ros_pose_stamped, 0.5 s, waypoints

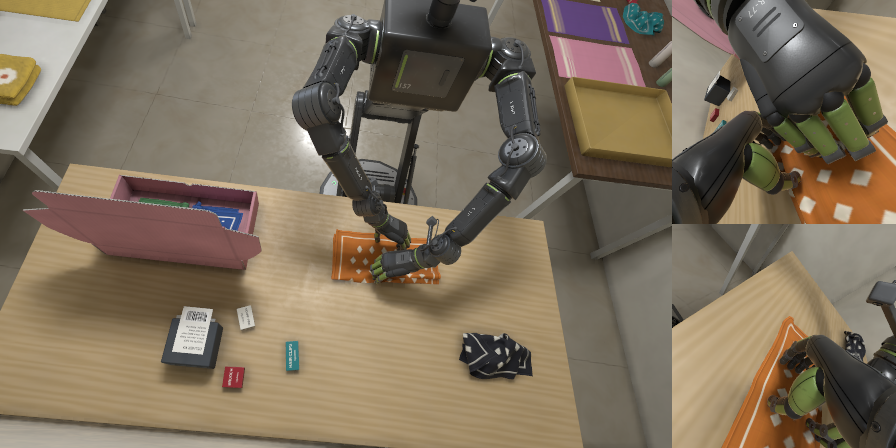R 467 -24 27, 14 0 -99, 0 100 0, 50, tips 15 14 124, 21 80 125, 4 79 125, -13 80 122, -27 82 110. L 567 -21 22, 12 1 -99, 1 100 1, 51, tips 15 -14 125, 21 -79 125, 4 -80 125, -12 -80 122, -28 -82 109. Base. Camera 932 -258 1082, -43 6 -90, -8 99 10
right_pose: {position: {x: 0.4673, y: -0.0237, z: 0.0274}, orientation: {x: 0.001, y: 0.997, z: -0.002, w: 0.072}}
right_gripper: {position: 0.0505}
right_thumb: {thumb_x: 0.0151, thumb_y: 0.0141, thumb_z: 0.1244}
right_index: {index_x: 0.0212, index_y: 0.0796, index_z: 0.1255}
right_middle: {middle_x: 0.0039, middle_y: 0.0795, middle_z: 0.1249}
right_ring: {ring_x: -0.0127, ring_y: 0.0798, ring_z: 0.1216}
right_little: {little_x: -0.0272, little_y: 0.0819, little_z: 0.1096}
left_pose: {position: {x: 0.5669, y: -0.0212, z: 0.0220}, orientation: {x: 0.003, y: 0.998, z: 0.003, w: 0.061}}
left_gripper: {position: 0.0505}
left_thumb: {thumb_x: 0.0150, thumb_y: -0.0139, thumb_z: 0.1247}
left_index: {index_x: 0.0207, index_y: -0.0791, index_z: 0.1255}
left_middle: {middle_x: 0.0040, middle_y: -0.0797, middle_z: 0.1252}
left_ring: {ring_x: -0.0124, ring_y: -0.0801, ring_z: 0.1217}
left_little: {little_x: -0.0280, little_y: -0.0821, little_z: 0.1091}
base: {forward: 0.0000, left: 0.0000, turn_left: 0.000}

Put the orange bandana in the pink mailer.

right_pose: {position: {x: 0.4686, y: -0.0235, z: 0.0206}, orientation: {x: 0.001, y: 0.997, z: -0.002, w: 0.072}}
right_gripper: {position: 0.0504}
right_thumb: {thumb_x: 0.0152, thumb_y: 0.0141, thumb_z: 0.1244}
right_ring: {ring_x: -0.0127, ring_y: 0.0797, ring_z: 0.1217}
right_little: {little_x: -0.0271, little_y: 0.0811, little_z: 0.1095}
left_pose: {position: {x: 0.5680, y: -0.0207, z: 0.0155}, orientation: {x: 0.003, y: 0.998, z: 0.003, w: 0.062}}
left_thumb: {thumb_x: 0.0150, thumb_y: -0.0138, thumb_z: 0.1247}
left_middle: {middle_x: 0.0040, middle_y: -0.0798, middle_z: 0.1256}
left_ring: {ring_x: -0.0123, ring_y: -0.0793, ring_z: 0.1216}
left_little: {little_x: -0.0280, little_y: -0.0823, little_z: 0.1091}
